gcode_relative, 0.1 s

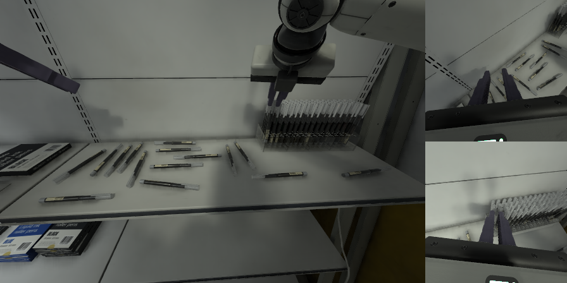R 587 -58 1260, 75 -7 -66, -9 -100 0, 9. L 405 405 1314, 70 -23 -67, -31 -95 0, 30. Base. Head 13 31. Camera 157 20 1367, 84 20 -51, 23 -97 0

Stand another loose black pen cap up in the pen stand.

T1 G91 G1 X1.3 Y0.0 Z0.1 A0.0 B0.0 C0.0 S0.4
